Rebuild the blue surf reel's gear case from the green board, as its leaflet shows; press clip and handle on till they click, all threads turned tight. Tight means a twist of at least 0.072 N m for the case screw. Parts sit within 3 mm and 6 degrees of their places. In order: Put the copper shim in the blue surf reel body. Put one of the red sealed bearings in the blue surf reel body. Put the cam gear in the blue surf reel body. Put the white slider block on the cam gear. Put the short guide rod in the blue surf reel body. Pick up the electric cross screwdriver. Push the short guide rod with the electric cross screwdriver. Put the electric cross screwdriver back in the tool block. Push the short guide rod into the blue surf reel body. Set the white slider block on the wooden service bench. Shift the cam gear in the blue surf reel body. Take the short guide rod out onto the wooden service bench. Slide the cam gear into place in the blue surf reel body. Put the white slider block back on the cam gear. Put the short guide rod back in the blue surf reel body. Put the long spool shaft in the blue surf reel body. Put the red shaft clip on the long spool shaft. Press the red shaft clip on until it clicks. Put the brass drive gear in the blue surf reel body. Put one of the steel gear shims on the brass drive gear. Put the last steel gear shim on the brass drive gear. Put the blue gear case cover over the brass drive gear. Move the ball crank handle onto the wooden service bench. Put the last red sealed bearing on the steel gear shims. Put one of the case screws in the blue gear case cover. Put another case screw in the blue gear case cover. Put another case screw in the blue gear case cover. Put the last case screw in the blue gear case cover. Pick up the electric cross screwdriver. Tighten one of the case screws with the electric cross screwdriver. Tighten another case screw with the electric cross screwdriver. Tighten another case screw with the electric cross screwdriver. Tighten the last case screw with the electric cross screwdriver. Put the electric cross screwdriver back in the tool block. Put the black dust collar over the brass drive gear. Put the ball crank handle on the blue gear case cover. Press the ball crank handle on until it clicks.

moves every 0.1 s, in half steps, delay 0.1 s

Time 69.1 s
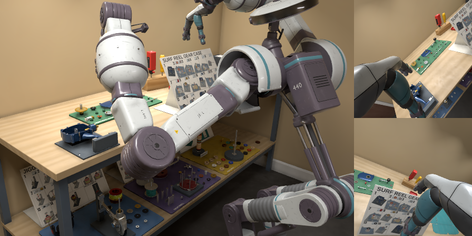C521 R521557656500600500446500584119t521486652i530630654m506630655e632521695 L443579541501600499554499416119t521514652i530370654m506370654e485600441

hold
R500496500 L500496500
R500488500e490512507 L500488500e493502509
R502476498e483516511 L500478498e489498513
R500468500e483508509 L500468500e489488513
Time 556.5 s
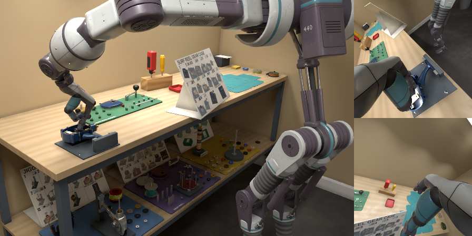C521 R540503693500600500456500590119t521486652i530630654m506630655e645496718 L411626542483597483433476430000t529446600i525438654m508446593e476512479

L505498505495498505500
L505498505493498507500
L505498505493498507500
L505498505493498505500
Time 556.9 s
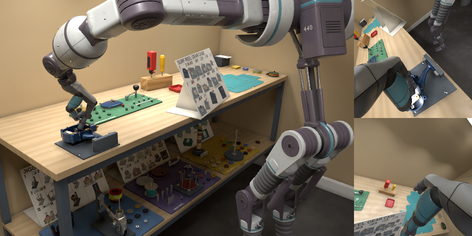C521 R540503693500600500456500590119t521486652i530630654m506630655e645496718 L412625543480596479435471430000t529446600i525438654m508446593e476511478

L505498505493500505500
hold
hold
hold
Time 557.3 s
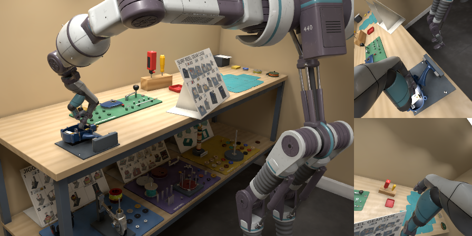C521 R540503693500600500456500590119t521486652i530630654m506630655e645496718 L412625543477594475436466431000t529446600i525438654m508446593e476509478

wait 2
L502500502496500503500
L503498504495500505500
L505498505493500507500
L505498505493498507500
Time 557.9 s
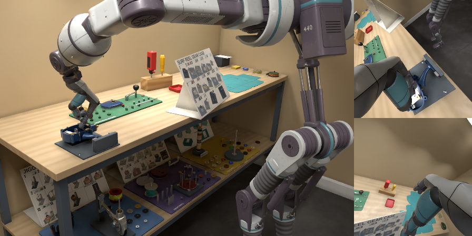C521 R540503693500600500456500590119t521486652i530630654m506630655e645496718 L412625544474593473437463432000t529446600i525438654m508446593e477509478

L503498506493500505500
L503498506493500505500
hold
hold
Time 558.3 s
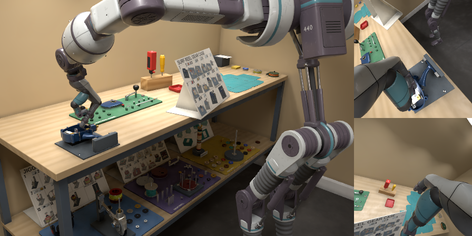C521 R540503693500600500456500590119t521486652i530630654m506630655e645496718 L413624545471590468439457434000t529446600i526439654m508446593e476507478

hold
hold
Li498491502
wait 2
L500500502498500500500
L500500502498498502500
L501500504498498502500
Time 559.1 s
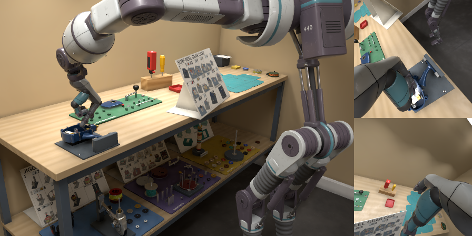C521 R540503693500600500456500590119t521486652i530630654m506630655e645496718 L413624545470590467439456434000t529446600i525438654m508446593e476507478

L501500504496498503500
hold
L499502504498500502500
Li499493501
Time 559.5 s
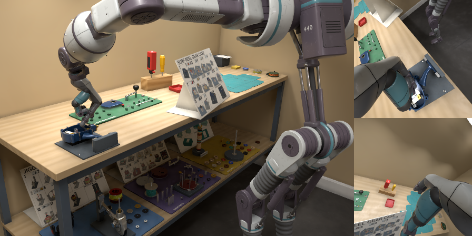C521 R540503693500600500456500590119t521486652i530630654m506630655e645496718 L413624545469589465441454434000t529446600i525438654m508446593e476507479

hold
L502500500
hold
hold
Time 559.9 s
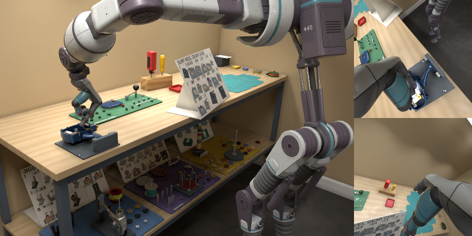C521 R540503693500600500456500590119t521486652i530630654m506630655e645496718 L413624545468588465441453434000t529446600i525438654m508446593e476507479

hold
L500500502498498500500
L501500504496496503500e500504500
L501500504496496503500e500504500
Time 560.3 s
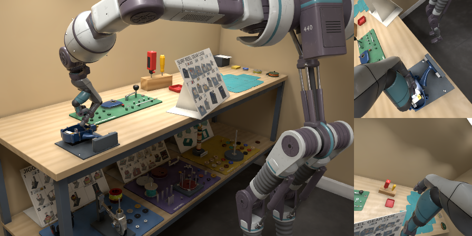C521 R540503693500600500456500590119t521486652i530630654m506630655e645496718 L413623546468588464442452434000t529446600i525438654m508446593e476507479

L501500504496498503500e498502502
L499500504496498503500e498498502
L499500504496496503500e496502503
hold
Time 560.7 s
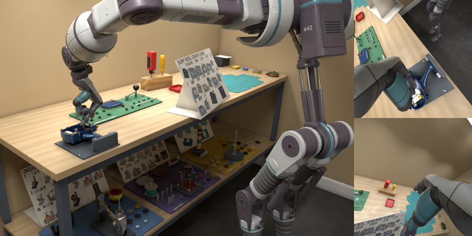C521 R540503693500600500456500590119t521486652i530630654m506630655e645497718 L413623546467586461445449434000t529446600i525438654m508446593e476507479

hold
Li499495501
Li499496501
hold
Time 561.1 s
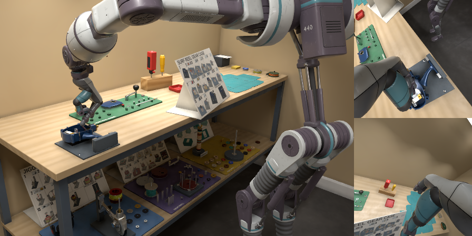C521 R540503693500600500456500590119t521486652i530630654m506630655e645496718 L413623546467586460445449434000t529446600i525437654m508446593e476508479

Li499496500
Li500497500
hold
Li500499500
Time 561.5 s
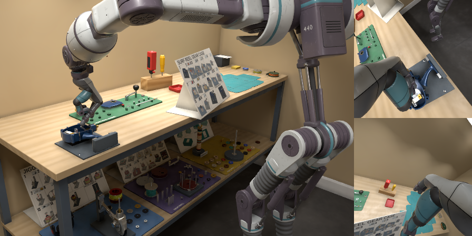C521 R540503693500600500456500590119t521486652i530630654m506630655e645496718 L413623546467586460445449434000t529446600i526438654m508446593e476508479

L500500500502502498500i500501500
L498498500503504495500
L496498501506506491500
L494500501510510486500i500501500
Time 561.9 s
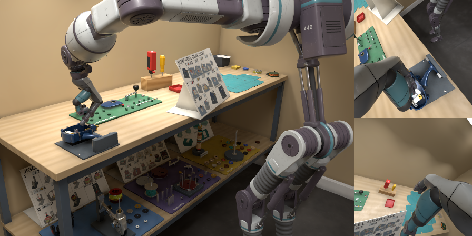C521 R540503693500600500456500590119t521486652i530630654m506630655e645496718 L413623547469587463443451434000t529446600i526439654m508446593e475508479

L492500502513514481500
L490500502514516479500
L490500502513514481500
L493502503511512484500
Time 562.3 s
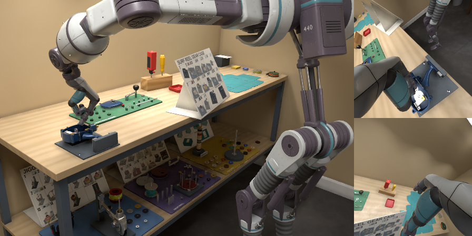C521 R540503693500600500456500590119t521486652i530630654m506630655e645496718 L412623547478594474430466437000t529446600i526440654m508446593e474510481

L494502503510510486500
L494502501510510486500
L492502502510512486500
L493502503510512486500
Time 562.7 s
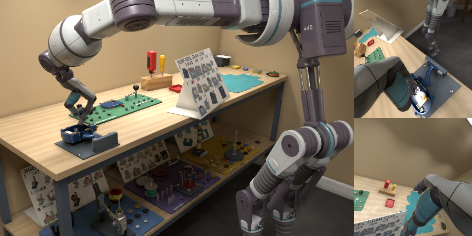C521 R540503693500600500456500590119t521486652i530630654m506630655e645496718 L411624548486598483422479441000t529446600i526440654m508446593e471512484

L492504502510510486500
L492504502509510484500
L493504503509512484500
L493504503510512486500
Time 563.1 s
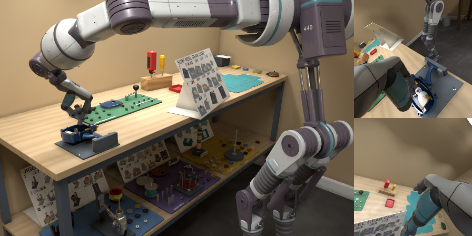C521 R540503693500600500456500590119t521486652i530630654m506630655e645496718 L409624549496600491416492447000t529446600i526440654m508446593e468515489

L494506501510510486500
L494506501510510486500
L491506504511514484500
L489508504514516479500
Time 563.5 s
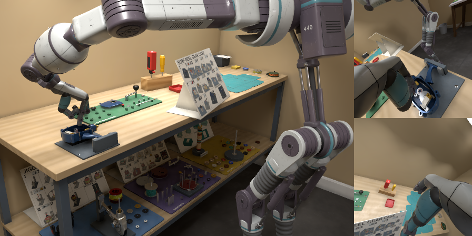C521 R540503693500600500456500590119t521486652i530630654m506630655e645496718 L408625550507600499411506454000t529446600i526440654m508446593e464518496

L489510504513514481500
L491508506511512484500
L496506503506510489500
L498502500503506493500
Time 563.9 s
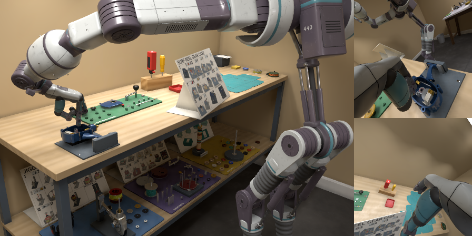C521 R540503693500600500456500590119t521486652i530630654m506630655e645496718 L407627551521597508409523465000t529446600i526440654m508446593e457524509

L500500500502502498500
hold
hold
hold
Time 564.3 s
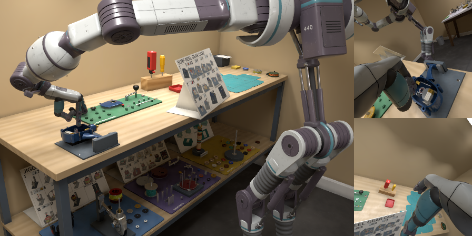C521 R540503693500600500456500590119t521486652i530630654m506630655e645496718 L407627551522597508409524466000t529446600i526440654m508446593e457525510

hold
L500498500500504500500
L500496500500506502500
L500494500501512504500
L500490500501518504500
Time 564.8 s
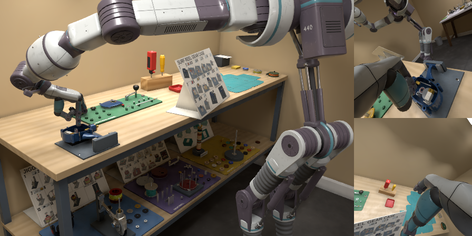C521 R540503693500600500456500590119t521486652i530630654m506630655e645496718 L407626551522597508408523469000t529446600i526440654m508446593e457525510

L500486500499524506500
L500484498500528508500
L500486498501526506500
L499488496501522504500
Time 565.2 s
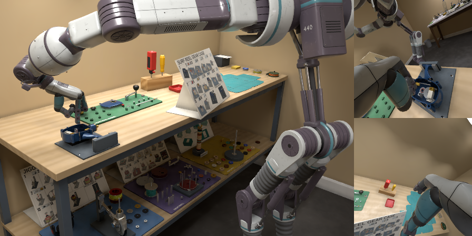C521 R540503693500600500456500590119t521486652i530630654m506630655e645496718 L406623551518598505403518487000t529446600i526440654m508446593e457524509

L500490498501518504500
L499490496499518506500
L499490496499520506500
L499490496501522506500
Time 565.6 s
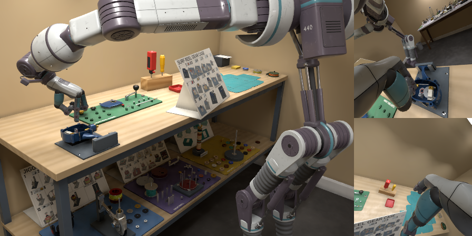C521 R540503693500600500456500590119t521486652i530630654m506630655e645496718 L406621550515599503401515502000t529446600i526440654m508446593e458523508

L499492494501522504500
L498492492499520504500
L497496493499520506500
L497498493501522506500
